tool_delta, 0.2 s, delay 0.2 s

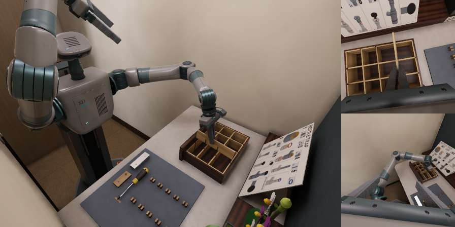R -230 172 777, 54 72 44, 41 24 -88, 128. L 246 692 675, 22 96 -20, -66 0 -75, 5. Base. Camera 849, 2 60 80, 100 -3 0

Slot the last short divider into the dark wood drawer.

R500500500 L491500530500499499495 B500500500
